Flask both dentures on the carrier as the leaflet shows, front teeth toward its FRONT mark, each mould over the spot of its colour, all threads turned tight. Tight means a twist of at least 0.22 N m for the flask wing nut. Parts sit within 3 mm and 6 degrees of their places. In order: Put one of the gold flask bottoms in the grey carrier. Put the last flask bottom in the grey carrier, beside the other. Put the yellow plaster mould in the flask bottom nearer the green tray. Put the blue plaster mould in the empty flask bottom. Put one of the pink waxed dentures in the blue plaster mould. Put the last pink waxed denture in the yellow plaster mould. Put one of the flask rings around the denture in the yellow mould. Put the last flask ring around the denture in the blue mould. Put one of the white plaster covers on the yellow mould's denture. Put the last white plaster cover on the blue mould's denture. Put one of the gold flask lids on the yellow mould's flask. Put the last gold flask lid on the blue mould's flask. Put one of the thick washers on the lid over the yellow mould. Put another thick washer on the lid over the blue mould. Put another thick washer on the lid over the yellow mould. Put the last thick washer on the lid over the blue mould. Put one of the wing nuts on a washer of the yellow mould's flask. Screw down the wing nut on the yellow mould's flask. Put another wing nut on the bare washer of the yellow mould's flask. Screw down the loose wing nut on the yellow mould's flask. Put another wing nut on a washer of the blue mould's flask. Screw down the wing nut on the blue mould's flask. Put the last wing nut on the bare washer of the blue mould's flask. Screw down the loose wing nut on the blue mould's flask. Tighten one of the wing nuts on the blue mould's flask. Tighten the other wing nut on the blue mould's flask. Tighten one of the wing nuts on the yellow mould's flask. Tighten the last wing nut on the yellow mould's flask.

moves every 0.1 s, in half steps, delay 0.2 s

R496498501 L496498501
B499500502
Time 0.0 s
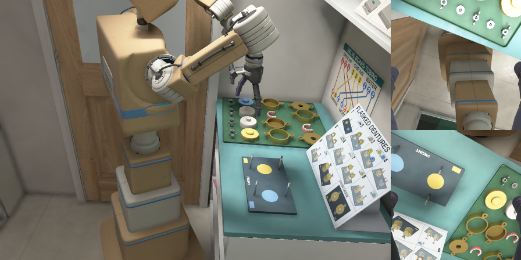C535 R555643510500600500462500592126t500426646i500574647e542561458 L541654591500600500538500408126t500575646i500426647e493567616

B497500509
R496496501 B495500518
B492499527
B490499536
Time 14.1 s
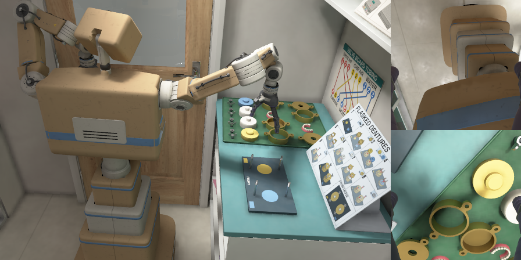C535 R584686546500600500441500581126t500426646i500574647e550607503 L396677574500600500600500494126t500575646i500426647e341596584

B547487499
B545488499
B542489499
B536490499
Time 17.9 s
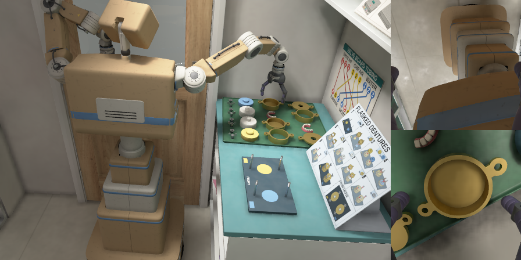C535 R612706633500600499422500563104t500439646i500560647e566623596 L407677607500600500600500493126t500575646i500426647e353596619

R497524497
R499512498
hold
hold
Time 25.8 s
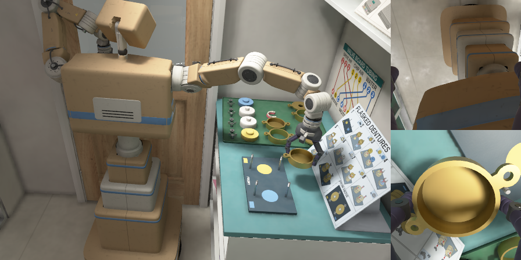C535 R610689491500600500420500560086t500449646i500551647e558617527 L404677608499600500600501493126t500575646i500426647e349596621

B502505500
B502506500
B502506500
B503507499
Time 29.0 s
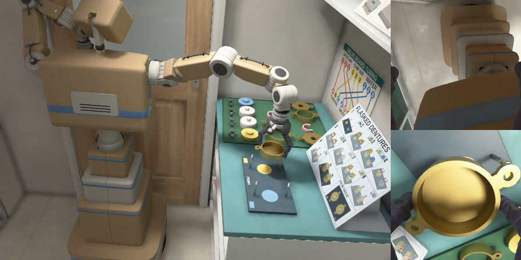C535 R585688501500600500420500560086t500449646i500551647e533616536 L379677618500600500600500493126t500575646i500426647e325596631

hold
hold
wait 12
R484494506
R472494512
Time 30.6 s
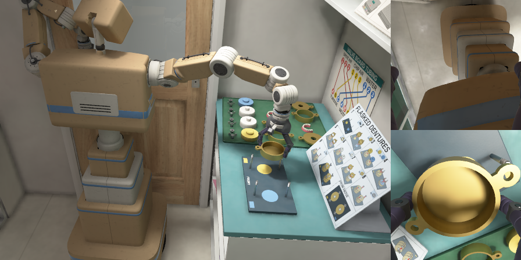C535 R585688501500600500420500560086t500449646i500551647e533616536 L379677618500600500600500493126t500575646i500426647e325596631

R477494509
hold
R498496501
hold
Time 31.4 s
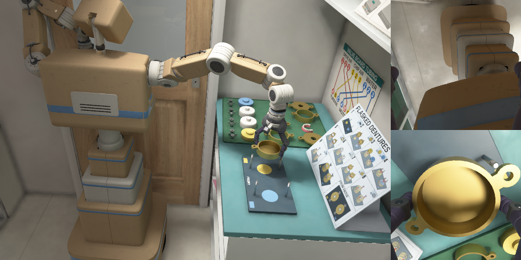C535 R582689502500600500420500560086t500449646i500551647e530612534 L379677618500600500600500493126t500575646i500426647e325596631

R498532500
R498522500
R498516501
R498522501
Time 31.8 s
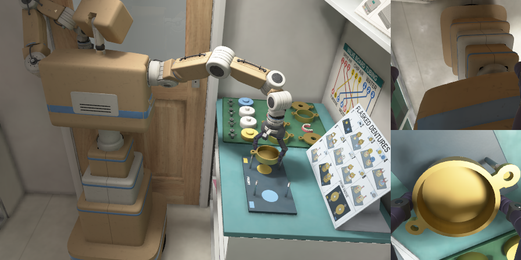C535 R582696502500600500420500560086t500449646i500551647e530616532 L379677618500600500600500493126t500575646i500426647e325596631

R496532499
R496540499
R498542500
R498532501
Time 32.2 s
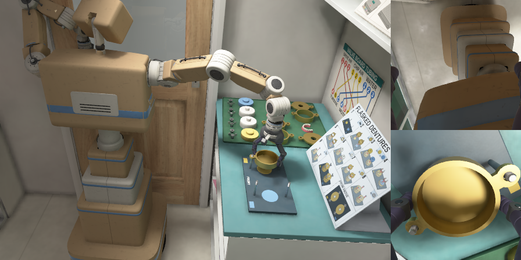C535 R582702502500600500420500560086t500449646i500551647e530618530 L379677618500600500600500493126t500575646i500426647e325596631

R498522501
R498508500
hold
hold
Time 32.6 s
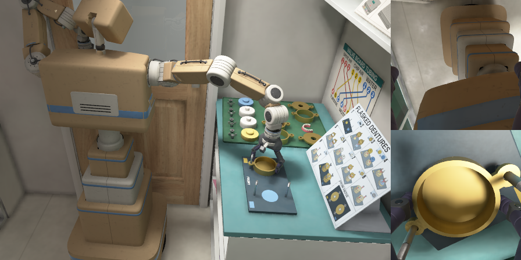C535 R582711502500600500420500560086t500449646i500551647e531623528 L379677618500600500600500493126t500575646i500426647e325596631

hold
R498500500t500508500i500487500
Rt500499500i500499500
Rt500498500i500502500
Rt500496500i500504500
Rt500492500i500507500
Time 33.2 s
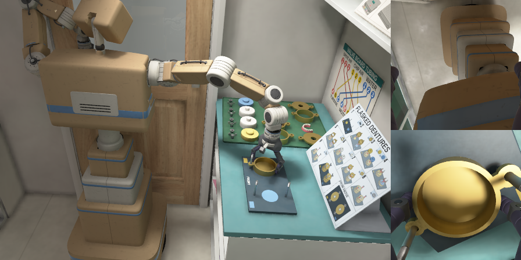C535 R582711502500600500420500560089t500447646i500553647e531623528 L379677618500600500600500493126t500575646i500426647e325596631

Ri500507500
Ri500504500
Rt500499500i500501500
hold
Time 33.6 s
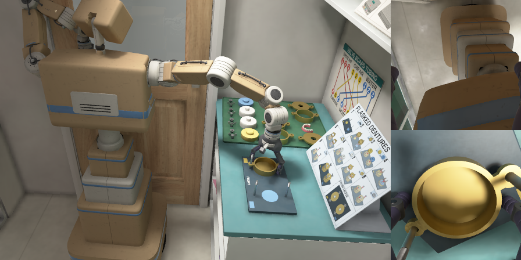C535 R582711502500600500420500560103t500440646i500560647e531623528 L379677618500600500600500493126t500575646i500426647e325596631

hold
R498482500
R496458499
R497430503t500499500i500501500
R501410513
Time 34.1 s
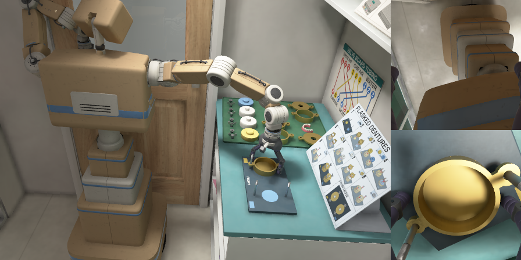C535 R582709502500600500420500560103t500440646i500560647e531623528 L379677618500600500600500493126t500575646i500426647e325596631

R510418535
R520440567
R529468592
R532486601
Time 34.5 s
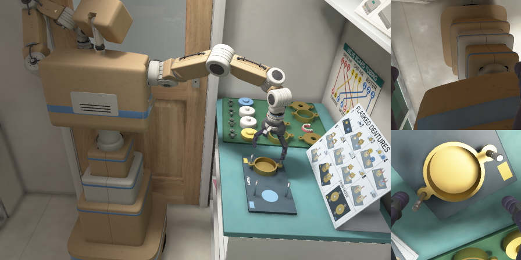C535 R584692510500600500420501560105t500439646i500561647e530612535 L379677618500600500600500493126t500575646i500426647e325596631

R532498603502502500500
R532504603
R532506601
R532510603
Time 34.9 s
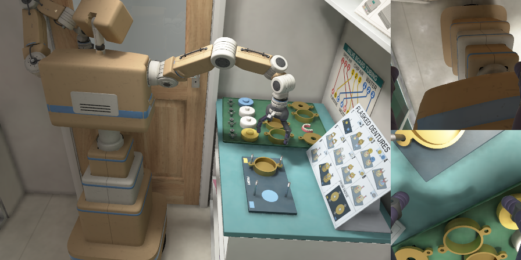C535 R590691529500600499421500561105t500439646i500561647e533610542 L379677619500600500600500493126t500575646i500426647e325596631

R531512598
R531516598502502499500
R531516598
R532516601
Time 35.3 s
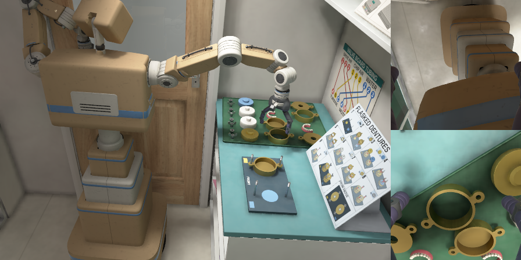C535 R598694553500600500421500561105t500439646i500561647e540613555 L379677619500600500600500493126t500575646i500426647e325596631

R531516598
R530518596500502500500
R527518583
R521520563
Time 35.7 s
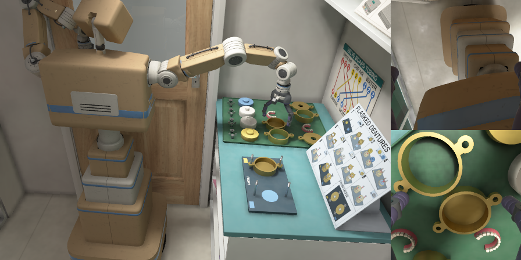C535 R604698572500600500421500562105t500439646i500561647e545618566 L379677619500600500600500493126t500575646i500426647e325596631

R513516540
R504506516
hold
R499494498502500499500
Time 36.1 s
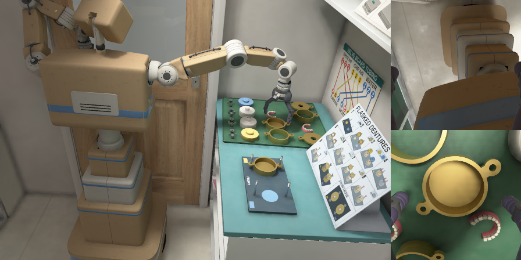C535 R608702584499600499422500562105t500439646i500561647e548625579 L379677619500600500600500493126t500575646i500426647e325596631

hold
R497506497
R499524498500500498500
R499538496
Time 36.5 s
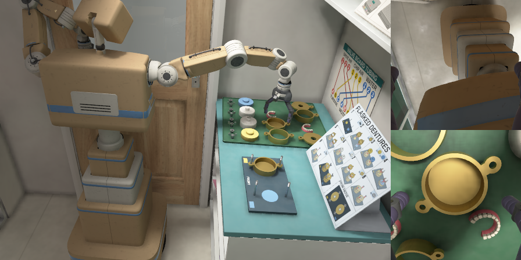C535 R609702584500600500422500562105t500439646i500561647e548625579 L379677619500600500600500493126t500575646i500426647e325596631

R497540495
R497534497
R496524499
R496512499
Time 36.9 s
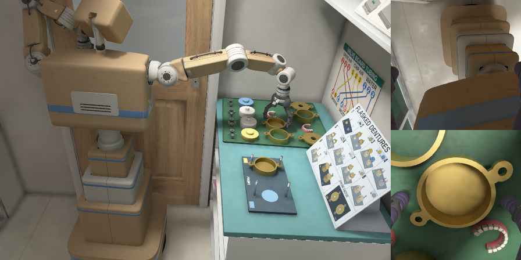C535 R609711584500600500422500562105t500439646i500561647e549630577 L379677618500600500600500493126t500575646i500426647e325596631

hold
hold
hold
Rt500511500i500489500
Rt500508501i500489502
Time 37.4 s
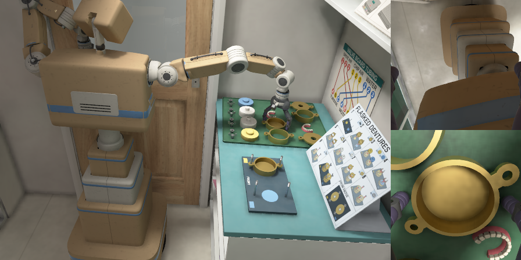C535 R609713584500600500422500562105t500439646i500561647e549631577 L379677619500600500600500493126t500575646i500426647e325596631

Rt500503500i500497500
Ri500497499
Rt500504500i500488499
Rt500519500i500468497
Rt500532497i500453491
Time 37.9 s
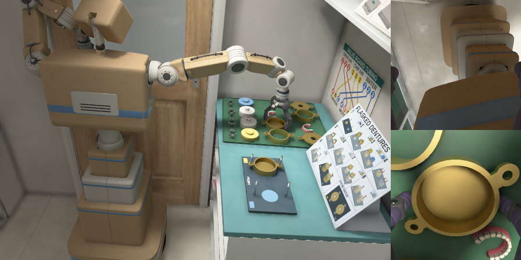C535 R609713584500600500422500562092t500444647i500553647e549631577 L379677619500600500600500493126t500575646i500426647e325596631

Rt500530497i500457491
R497492497t500530496
R497484497t500526498i500464494
R497470497t500520499i500470496
R496458499t500515500i500477498
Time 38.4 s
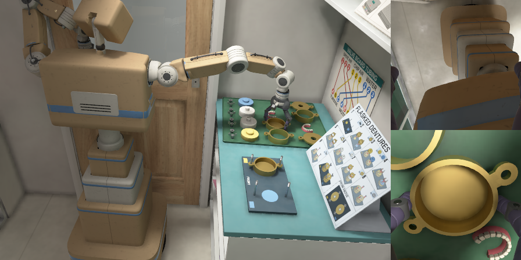C535 R609712584500600500422500562085t500447646i500549647e549630577 L379677619500600500600500493126t500575646i500426647e325596631

R496454499t500511500i500484499
R495452497t500508500i500488499
R497460497t500506500i500491500
Ri500492500
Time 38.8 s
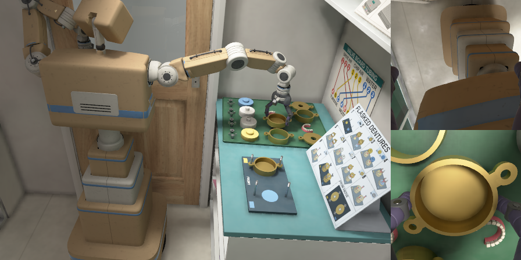C535 R609706584500600500422500562086t500447646i500549647e548627577 L379677619500600500600500493126t500575646i500426647e324596631

Ri500490500
Rt500509500i500486499
Rt500512500i500483499
R495492497i500481499
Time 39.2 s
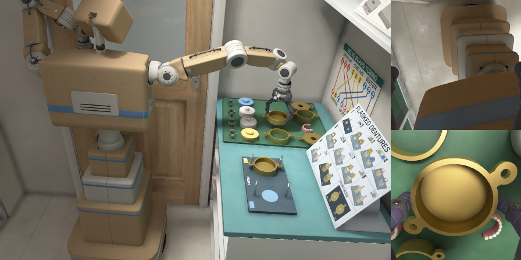C535 R609702584500600500422500562087t500446646i500550647e548625578 L379677619500600500600500493126t500575646i500426647e325596631

R493490494i500483499
R490476475t500511500i500484499
R483460452t500510500i500485499
R477444428i500486499
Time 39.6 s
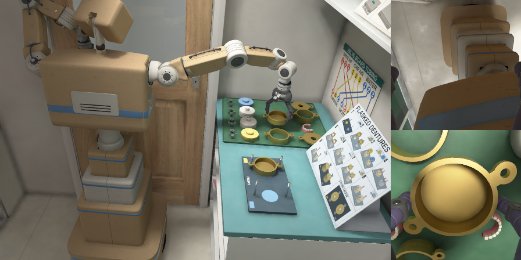C535 R608701582500600500422500562086t500447646i500549647e547624577 L379677619500600500600500493126t500575646i500426647e324596631

R470440412500498502500t500509500
R468446397i500487500
R465460392
R466478390498500501500i500488500
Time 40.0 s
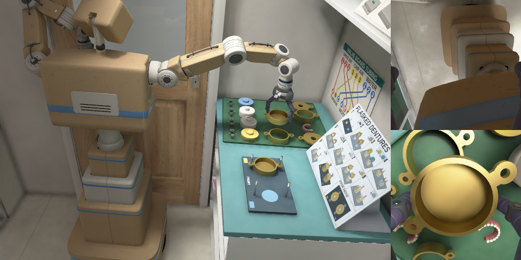C535 R604692568500600501421500562086t500446646i500549647e545618569 L379677618500600500600500493126t500575646i500426647e324596631

R464488388i500487500
R465492386498498501500t500510500i500485499
R467494386498498501500i500484499
R467494385
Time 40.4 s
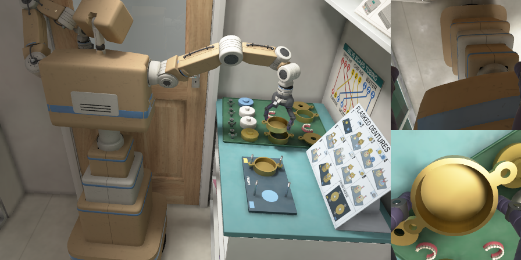C535 R598688545500600500421499562086t500447646i500550647e540613555 L379677618500600500600500493126t500575646i500426647e324596631

R467494386498498501500i500485499
R467494393t500509501i500486500
R469492395i500487500
R474494413t500508501i500488500
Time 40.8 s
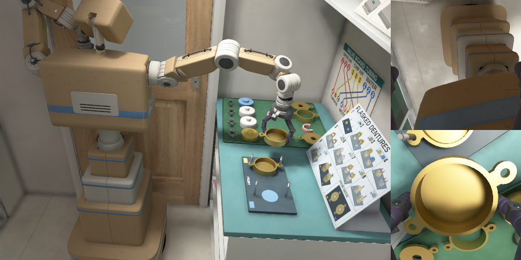C535 R591688519498600500420499560086t500446646i500549647e536614543 L379677618500600500600500493126t500575646i500426647e324596631

R479494435496500501500
R488494466t500510500i500485499
Rt500512500i500484499
hold
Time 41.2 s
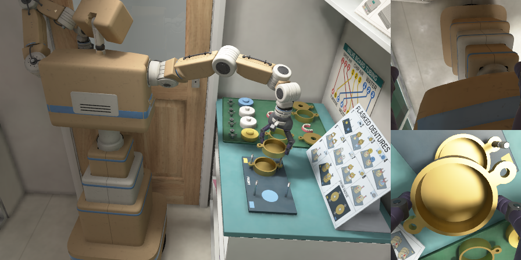C535 R587688504498600499420499560086t500446646i500549647e536617539 L379677618500600500600500493126t500575646i500426647e324596631

Rt500511500
Rt500510500i500485499 B499500500
B492501500
B478503501
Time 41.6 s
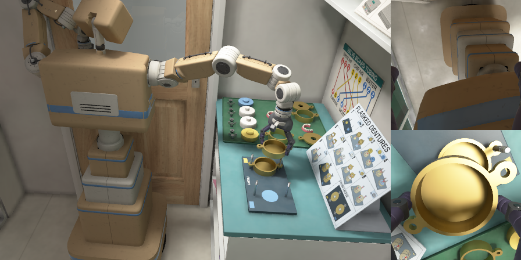C535 R587688504498600498420499560086t500447646i500549647e536617539 L379677618500600500600500493126t500575646i500426647e325596631

Ri500486499 B463504501
B451506501
Rt500509500 B444507501
B442507502
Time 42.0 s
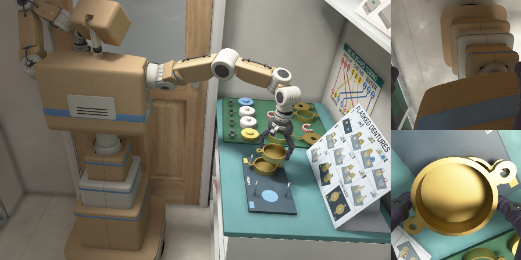C535 R585688491498600498420499560086t500447646i500550647e533617526 L377677605500600500600500493126t500575646i500426647e322595617

B446506502
Rt500509500i500487500 B456505501
Rt500508500i500488500 B469503500
Ri500489500 B485501500
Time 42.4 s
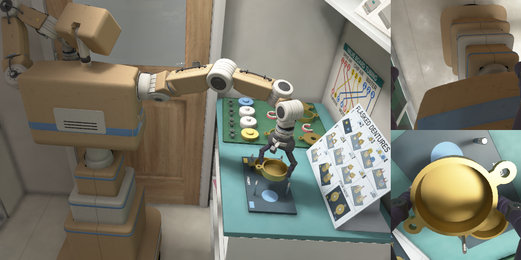C535 R581688471498600498420499560086t500446646i500549647e530617509 L373677584500600500600500494126t500575646i500426647e318596599

hold
Ri500488500
Rt500509500
Ri500487499
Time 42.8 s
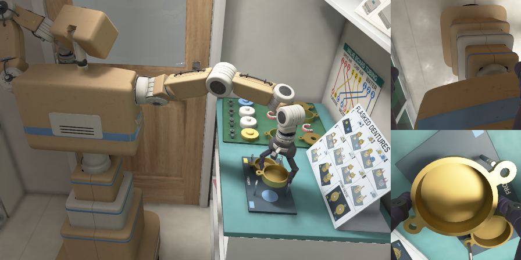C535 R581688467498600498420499560087t500446646i500550647e529617501 L372677579500600500600500494126t500575646i500426647e317596591

hold
Rt500509500i500486499
Ri500487500
hold
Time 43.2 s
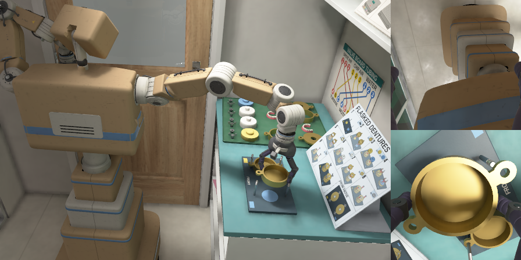C535 R580688466498600498420499560086t500446646i500549646e529617501 L372677579500600500600500494126t500575646i500426647e317596591

Rt500508500i500489500
Rt500507500
R496502499t500508501i500488500
R497518497498500501500
R495532497496502501500
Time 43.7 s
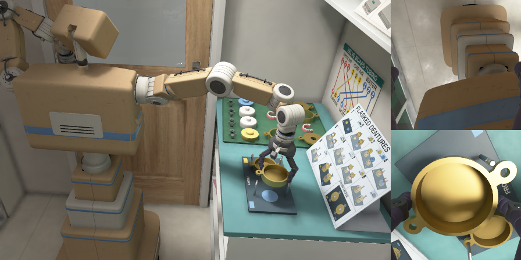C535 R580688467498600498420499560087t500446646i500550647e529617501 L372677579500600500600500494126t500575646i500426647e317596591

R496534499t500510500i500486500
R496526499t500511500i500484499
R498518500t500512500i500483499
R498520501
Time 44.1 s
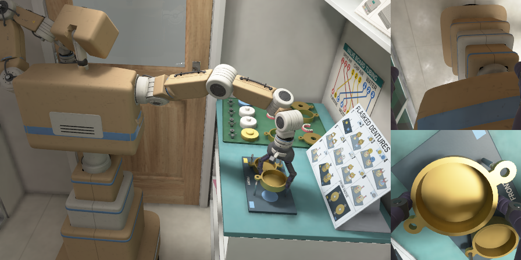C535 R580695466497600496420500561086t500447647i500550647e529619500 L372677579500600500600500494126t500575646i500426647e317596591

R498528501t500511500
R496536501
R496540499
R498538500t500510500i500485500
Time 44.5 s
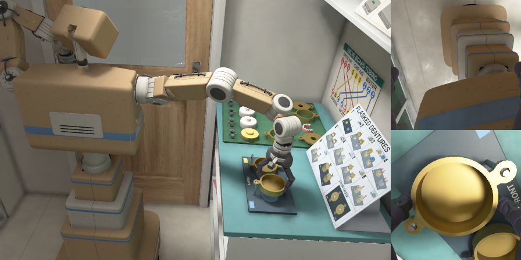C535 R580701466497600496420500561086t500447647i500550647e529621498 L372677579500600500600500494126t500575646i500426647e317596591

R498528500t500509500i500487500
R498516500i500488500
R496504499
Ri500486499
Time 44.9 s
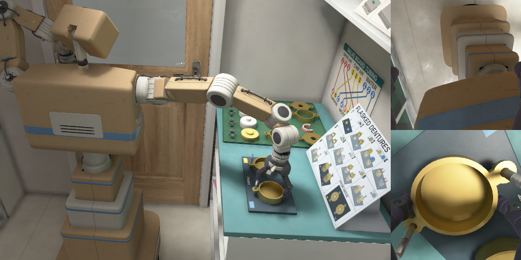C535 R580709466497600497420500561086t500447646i500550647e530626496 L372677579500600500600500494126t500575646i500426647e317596591

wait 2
R498500500t500505500i500493500
Rt500501500i500499500
Rt500498500i500502500
Rt500496500i500504500
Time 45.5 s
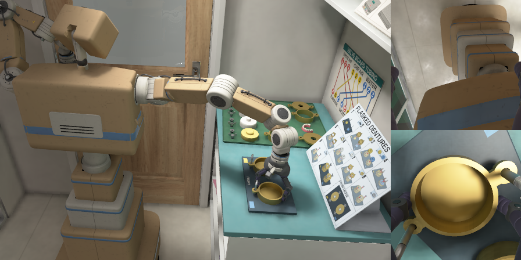C535 R580710466497600496421500561087t500446646i500550646e530626496 L372677579500600500600500494126t500575646i500426647e317596591

Rt500492500i500509501
Rt500494500i500509500
Rt500497500i500506500
Rt500501500i500502500
hold
